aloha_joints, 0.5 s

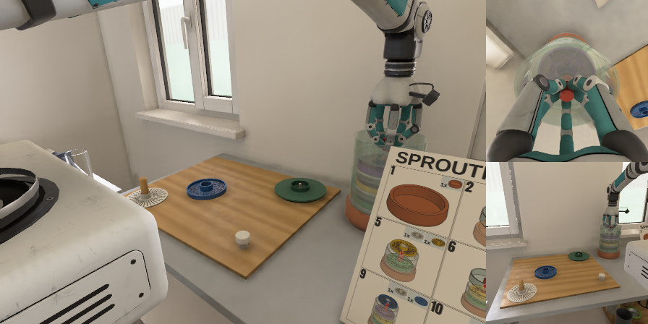R joints 6 64 46 1 70 -96, 787 -72 208, 0 2 -100, 0 100 2, 17, tips 0 -16 146, 15 -5 145, 10 13 146, -11 13 146, -16 -5 147. Torso joints 734. Base. Camera 81 -272 434, 67 64 -36, 67 -74 -6
[0.106, 1.116, 0.799, 0.018, 1.223, -1.683, 0.11, 0.000, -0.016, 0.146, 0.015, -0.005, 0.145, 0.010, 0.013, 0.146, -0.011, 0.013, 0.146, -0.016, -0.005, 0.147, 0.734, 0.000, 0.000, 0.000]

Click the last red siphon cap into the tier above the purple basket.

[0.105, 1.155, 0.785, 0.018, 1.199, -1.683, 0.09, 0.000, 0.008, 0.130, -0.015, 0.005, 0.122, -0.012, -0.014, 0.120, 0.010, -0.014, 0.120, 0.017, 0.005, 0.121, 0.733, 0.000, 0.000, 0.000]
